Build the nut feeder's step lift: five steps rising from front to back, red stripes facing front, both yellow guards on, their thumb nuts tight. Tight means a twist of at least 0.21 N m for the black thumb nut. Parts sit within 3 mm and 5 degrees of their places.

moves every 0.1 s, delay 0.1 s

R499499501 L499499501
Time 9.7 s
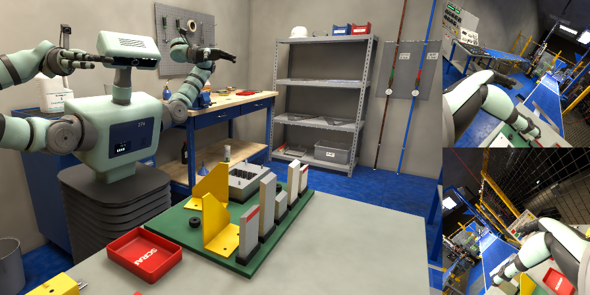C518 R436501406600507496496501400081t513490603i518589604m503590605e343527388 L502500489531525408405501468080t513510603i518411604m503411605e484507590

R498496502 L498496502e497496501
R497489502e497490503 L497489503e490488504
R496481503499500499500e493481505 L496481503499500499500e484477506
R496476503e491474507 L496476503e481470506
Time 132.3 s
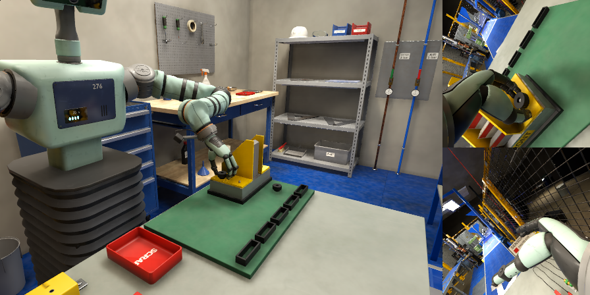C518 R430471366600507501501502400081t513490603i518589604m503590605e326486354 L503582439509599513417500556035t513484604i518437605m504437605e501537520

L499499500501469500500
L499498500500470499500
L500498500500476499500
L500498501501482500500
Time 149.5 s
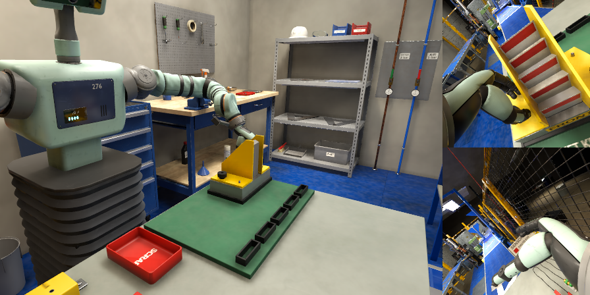C518 R430471366600507501501502400081t513490603i518589604m503590605e326486354 L524580463493599484409500541031t512483604i518440605m504439605e489530553

L510499526i500499500
L498499524m500499500
L481499518t494491499
L477499503t498497500
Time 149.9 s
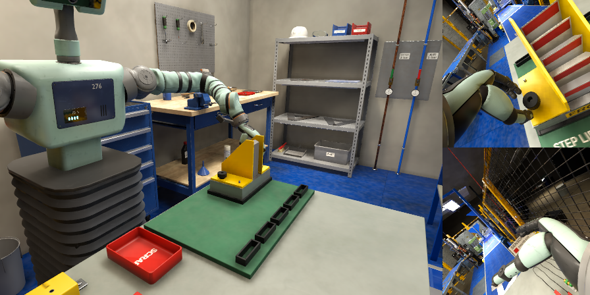C518 R430471366600507502501502400081t513490603i518589604m503590605e326486354 L528580472493598484409500541036t514487605i518439605m504438605e485523560

L484499486t500499500
L487498476
L487499473i501508500
L497499476i501510499
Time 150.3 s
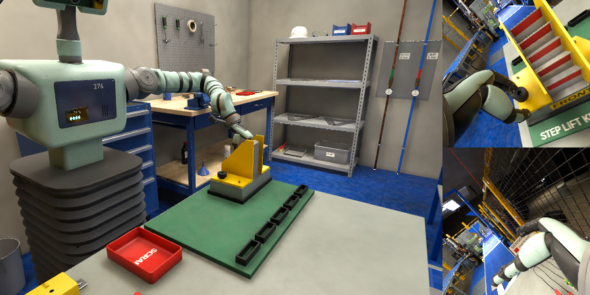C518 R431471367600508501501501400081t513490603i518589604m503590605e326486354 L522581472494599484409501540036t512482604i516430606m504438605e485525559

L515498482m501508499
L521498497i501500500
L515499514m500501500
L510499523
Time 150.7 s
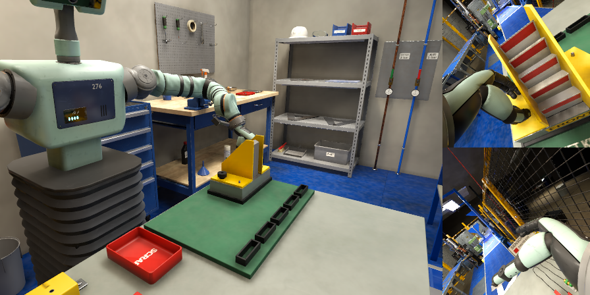C518 R430471366600507501501502400081t513490603i518589604m503590605e326486354 L524580463493599484409500541030t512482604i518440605m504438605e489530553

L509499527i500499500
L499499525
L481499518t493492499
L477499503t498497500
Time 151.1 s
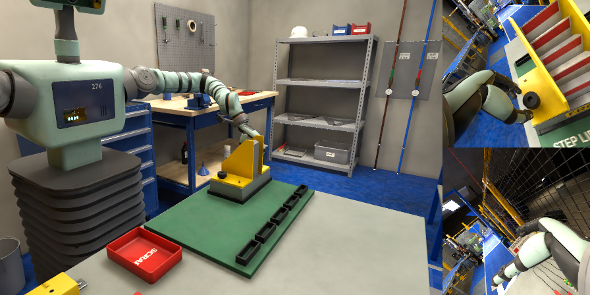C518 R430471366600507502501502400081t513490603i518589604m503590605e326486354 L527580474493598484409501541034t514485605i518438605m504439605e485524560

L484498486t500499500
L487498476t501501500
L487499472t501501500i501508500
L497499476i501511499
